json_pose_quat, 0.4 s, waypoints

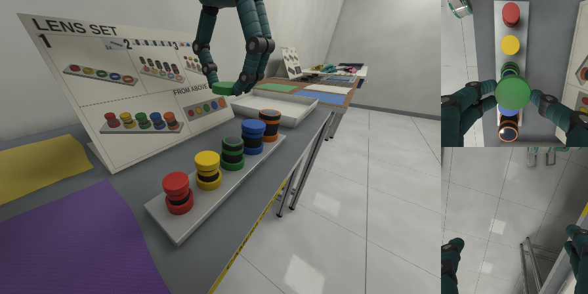R 412 -295 255, 1 0 -100, 0 100 0, 126, tips 0 -75 146, 12 74 147, -12 74 147. L 426 106 174, 0 0 -100, 37 93 0, 40, tips 0 28 145, 12 -30 146, -12 -29 146. Base. Head 20 32. Camera 189 30 209, 80 29 -53, 34 -94 0
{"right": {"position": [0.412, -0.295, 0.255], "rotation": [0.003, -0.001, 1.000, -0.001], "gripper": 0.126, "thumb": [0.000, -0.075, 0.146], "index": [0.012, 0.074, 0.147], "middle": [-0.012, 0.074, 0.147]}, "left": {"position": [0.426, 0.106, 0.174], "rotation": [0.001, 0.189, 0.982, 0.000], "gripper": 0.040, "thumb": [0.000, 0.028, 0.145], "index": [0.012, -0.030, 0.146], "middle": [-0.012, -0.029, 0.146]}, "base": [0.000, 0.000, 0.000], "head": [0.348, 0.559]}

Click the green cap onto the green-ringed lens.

{"left": {"position": [0.433, 0.094, 0.130], "rotation": [0.004, 0.191, 0.981, -0.002], "gripper": 0.025, "thumb": [0.000, 0.022, 0.143], "index": [0.012, -0.024, 0.145], "middle": [-0.012, -0.024, 0.145]}, "head": [0.346, 0.558]}
